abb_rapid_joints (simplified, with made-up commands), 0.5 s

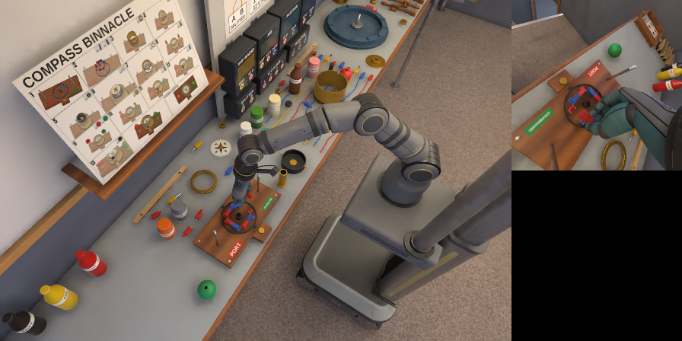R joints -22 43 24 71 -9 57 -48, 462 319 121, 6 -40 -92, 4 92 -40, 7, tips 13 31 104, 19 50 105, 5 50 105. Torso joints 528. Base. Camera 165 735 1069, 28 -45 -85, -83 -55 1
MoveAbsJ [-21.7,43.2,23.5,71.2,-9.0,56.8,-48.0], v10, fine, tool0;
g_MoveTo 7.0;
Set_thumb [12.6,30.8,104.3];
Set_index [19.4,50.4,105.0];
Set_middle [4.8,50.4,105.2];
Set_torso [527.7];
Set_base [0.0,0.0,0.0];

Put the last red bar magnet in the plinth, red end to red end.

MoveAbsJ [-23.3,49.8,22.1,73.3,-11.1,46.9,-48.3], v150, fine, tool0;
g_MoveTo 0.0;
Set_thumb [14.8,47.2,98.1];
Set_index [18.3,42.5,102.1];
Set_middle [4.6,42.6,101.8];
Set_base [-0.1,-0.2,0.0];
